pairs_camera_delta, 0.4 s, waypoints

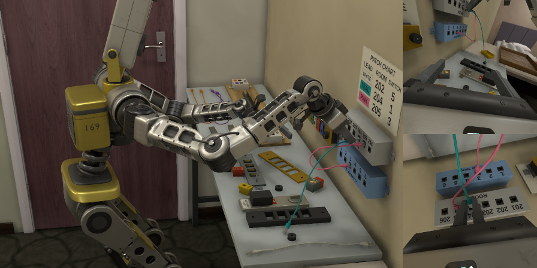R 414 10 1529, 64 62 45, -22 -42 88, 13. L 242 15 1813, 44 51 -74, -89 19 -40, 110. Base. Camera 939, 0 -91 -42

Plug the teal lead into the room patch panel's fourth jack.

R: position x=+3 y=-4 z=+2 rotation rx=+0.1 ry=+1.4 rz=+7.8 grip=-4 | L: position x=+0 y=+0 z=+0 | base forward=+0 left=+0 turn_left=+0.0
